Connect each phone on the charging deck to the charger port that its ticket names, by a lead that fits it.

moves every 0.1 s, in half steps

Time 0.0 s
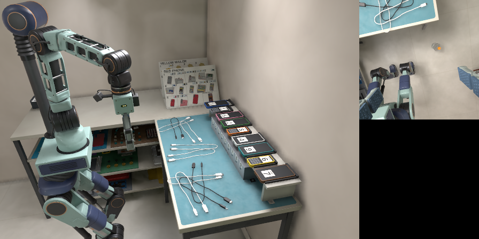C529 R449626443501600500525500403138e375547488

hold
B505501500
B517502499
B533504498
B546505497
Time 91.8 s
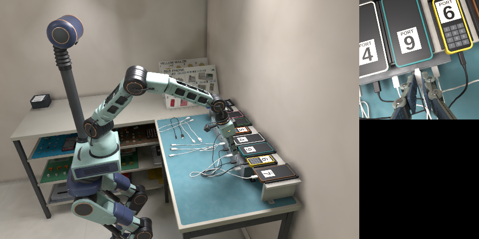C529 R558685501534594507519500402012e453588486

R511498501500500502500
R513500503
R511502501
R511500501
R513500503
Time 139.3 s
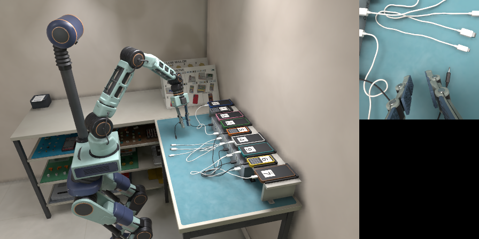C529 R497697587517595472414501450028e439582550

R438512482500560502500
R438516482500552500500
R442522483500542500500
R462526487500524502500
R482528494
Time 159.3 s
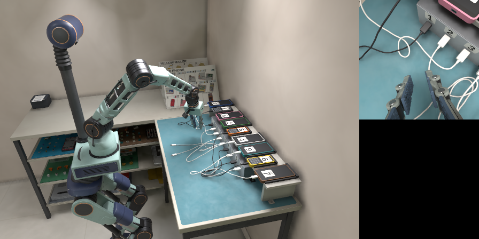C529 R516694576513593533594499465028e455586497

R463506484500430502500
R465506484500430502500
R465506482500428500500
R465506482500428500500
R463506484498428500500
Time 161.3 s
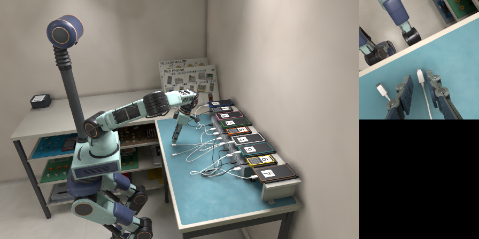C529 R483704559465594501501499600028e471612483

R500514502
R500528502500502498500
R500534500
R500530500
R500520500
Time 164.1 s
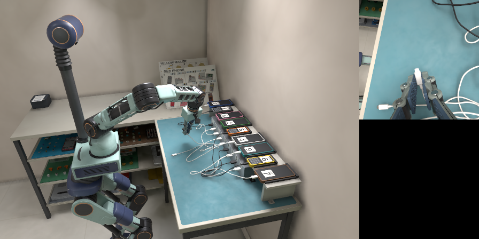C529 R502694562482594530585500552012e461601478

R541490506500570498500e469458508
R540490504500568500500
R540488504502570500500
R540488504500570498500
R538488503500570498500
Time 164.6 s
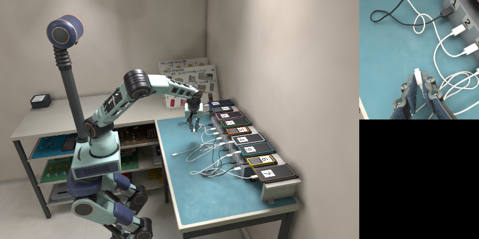C529 R513691564504594535599500489012e453589484

R540488504500570500500
R542488502500568500500
R542488504500568500500
R542488504500568500500
R544488503500568498500
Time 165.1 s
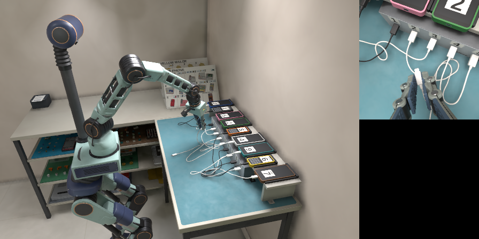C529 R524688565523594526572501431012e447579500

R550486504498568499500
R553486505500566500500
R555488505500558500500
R557490506500548498500e525520543
R549496506500526498500
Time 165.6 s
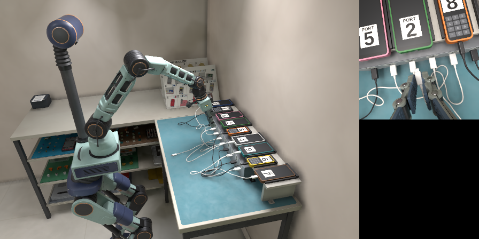C529 R539685567533594509523501403012e450580517

R536502505500508498500
R519502503
R504502501500500500500
hold
R500500500
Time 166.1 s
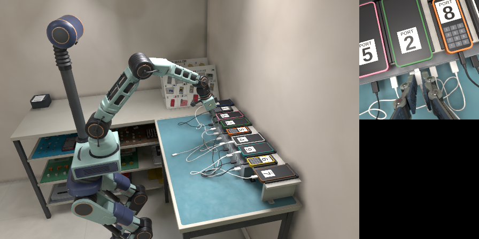C529 R544685567534594507520501402012e453583518

hold
R506500500
R511500501
R513500501
R511500501
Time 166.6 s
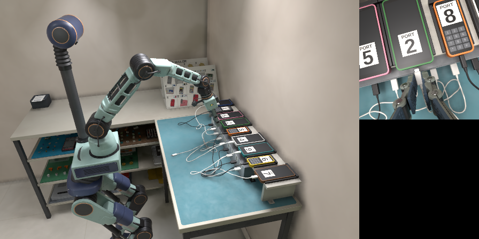C529 R546685568534594508520501402012e455584518

R511500501
R513500503
R515500502
R517500504
R517500504
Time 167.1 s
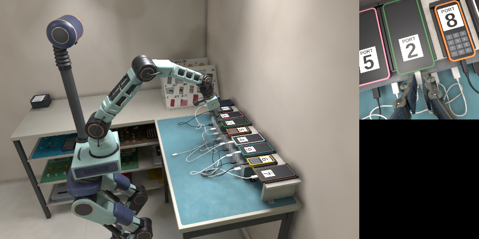C529 R548685568532594507520501402012e457586519

R517500504
R521500503
hold
R513500501
R506500500
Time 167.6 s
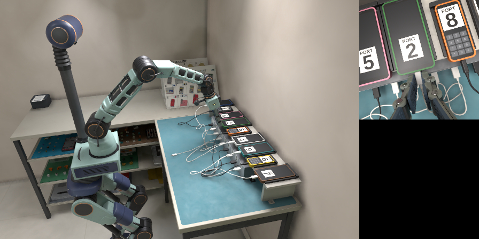C529 R548685568532595507520501402012e457587519

R504500499
R502500500
hold
hold
R502500500500500498516
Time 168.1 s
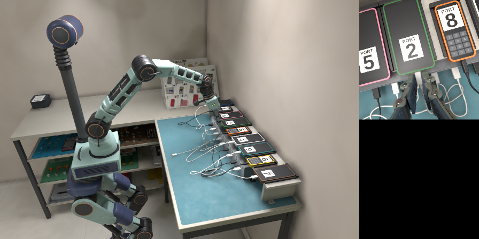C529 R548685568533594508520501402012e456586519

hold
hold
hold
R496492501
R492480500500500502500
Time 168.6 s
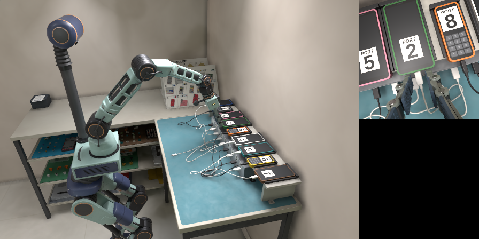C529 R547684568534594507520501402028e456585519

R480468495500504502500
R461460483500510500500
R447468476500524500500
R443490471500544500500
R448510474500556500500
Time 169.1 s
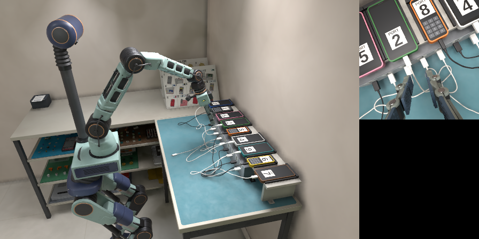C529 R536678563535594500495501400028e445577520

R451516475500562500500
R454518474499564502500
R459518477499564502500
R462518479500566500500e499504523
R462516479500566500500
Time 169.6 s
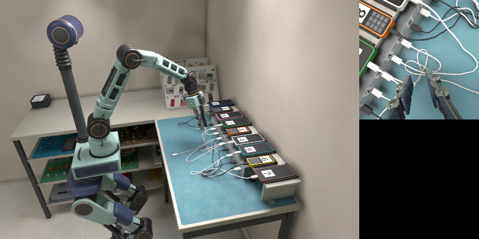C529 R524683556528594480439501421028e440575527

R462518479500566500500
R462518481498566500500
R462516481499568502500
R465514482500566500500
R462516481500566500500
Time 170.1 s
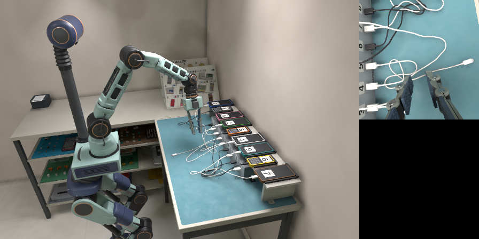C529 R514687551510594468404501471028e441577533

R463516482500566500500
R464516480500566500500
R463516482500564500500
R461516483500566500500
R460516481500566502500e510504491
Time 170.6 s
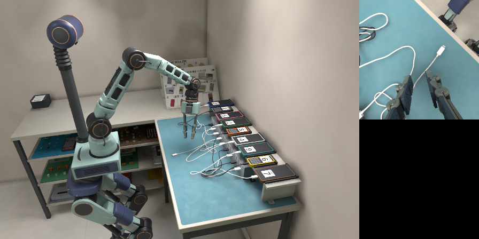C529 R503692546489594468406501534028e444579535

R460516479500564502500e509502487
R460516479500562500500e503500489
R456518480500564500500e499496488
R455522478500562500500
R455526478500556502500
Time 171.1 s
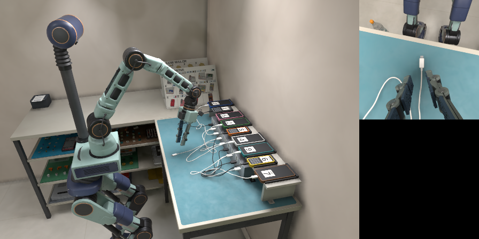C529 R491697540473594480441500581028e444579532

R453530479500552502500e493494496
R465530482500536500500e494498510
R482530492500516500500e499506521
R495522497e505508519
R498510499
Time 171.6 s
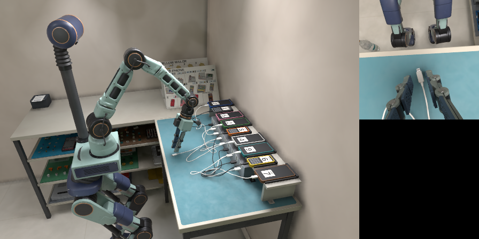C529 R485704537468594487460499592028e444579534

hold
R500500500
hold
R500504500500500500496
R500510500
R500520500e505510519
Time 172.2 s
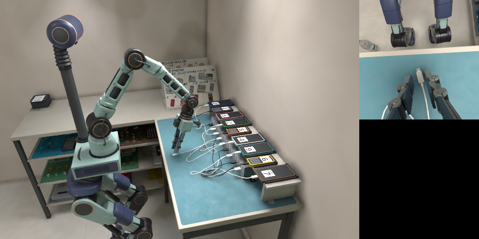C529 R485705537468594487460499592024e444579535

R500532500500498498500e507516529
R499534502e509516529
R500526500e507514521
R502516500e503508514
hold
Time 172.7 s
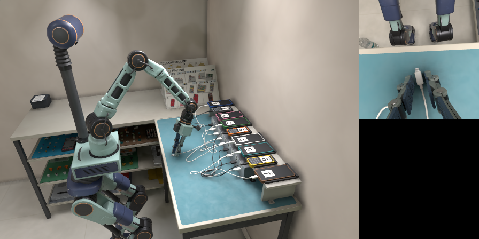C529 R485712537469594487460500591024e446583541

hold
hold
R500500500500500500476
hold
hold
hold
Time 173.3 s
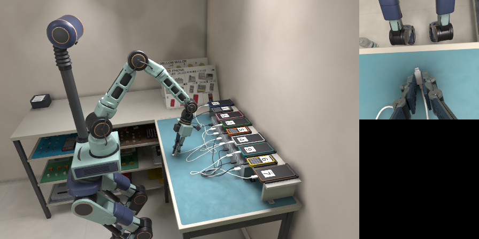C529 R485713537469594487460500591013e446583541

hold
hold
hold
hold
R500486500
R502470501500498500500
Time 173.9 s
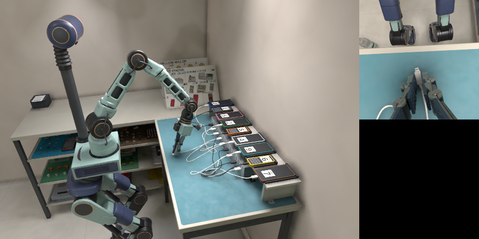C529 R485710537469594487459500591012e446583541

R508454508500486500500
R516444515500472500500
R525450527500458500500
R533464535498446500500
R539476540498440500500
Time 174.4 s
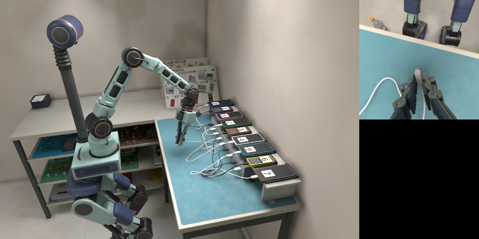C529 R492698544476594476429500570012e440579541

R539484540500438500500
R536488536500438500500
R536488536500436500500
R535490535500436500500
R533490535502436500500
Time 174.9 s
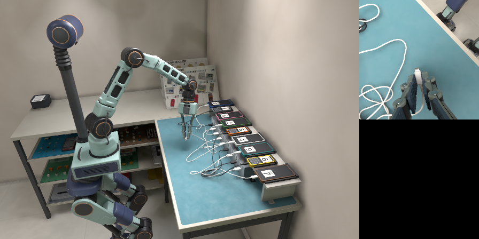C529 R501695554494594467402500518012e439581546

R533490535502436500500
R533490533500436500500
R533490533500436500500
R533490533500434500500
R533490533501434498500
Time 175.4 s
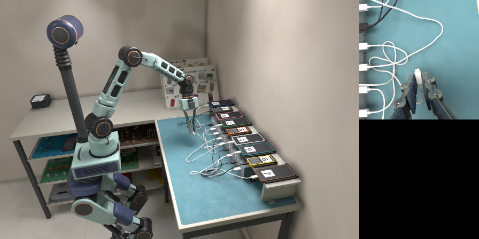C529 R510692563514594470410500457012e437579546

R531490534501436498500
R531488535500436500500
R532490537500436500500
R534490537500436500500
R534490537500436500500
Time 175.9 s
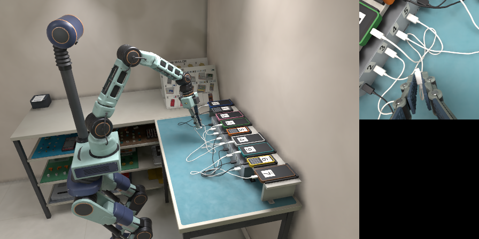C529 R519689573530594484451500413012e437578542

R536488538500438500500e518500473
R537488540500438500500
R539488542502438500500
R543488547502440500500
R548490544500450500500
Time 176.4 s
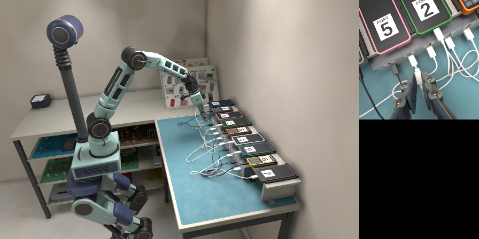C529 R530686585534594502506501400012e443579536

R551492539500460500500
R544498526500478500500
R532502513
R518502506
R506500500502500500500
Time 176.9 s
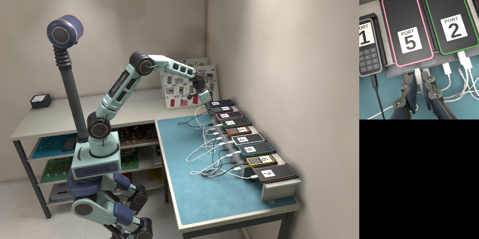C529 R539685590533594507520501402012e452585536

hold
hold
R504500501
R511500501
R513502503
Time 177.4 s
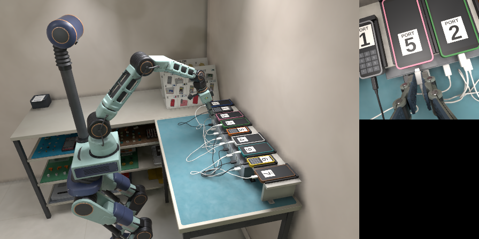C529 R540685590533594508520501402012e452586535

R513500503
R511498503
R511500503
R513500503
R515500502
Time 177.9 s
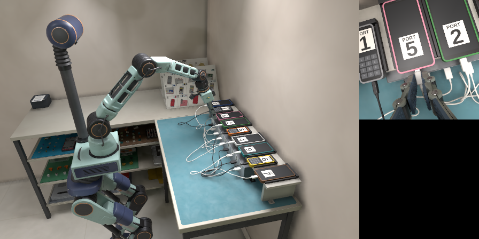C529 R543685591533594507520501402012e454588536

R519500503
R519500503
R519500503
R520500505
R513500503
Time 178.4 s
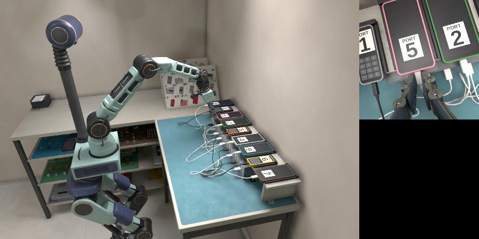C529 R543685591531595507520501402012e456589536

R504500501
R502500501
R502500501
R502500501500500498500
hold
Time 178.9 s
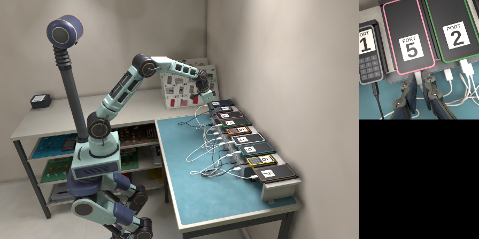C529 R543685590533594507520501402012e454588536

hold
R502500501500500500516
hold
hold
hold
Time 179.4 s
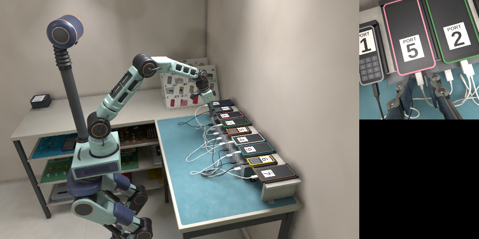C529 R543685591533594507520501402028e455588536

hold
hold
R498492499
R493482498
R480464495
R466442488
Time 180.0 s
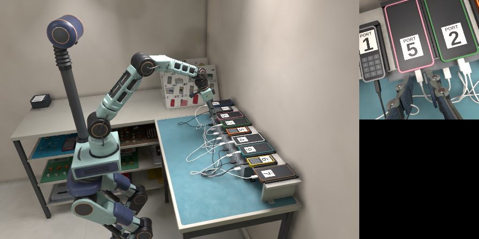C529 R541681590533594507520501402028e452586535

R447432478
R428434468
R416442461
R413448456500500500500
R413456456
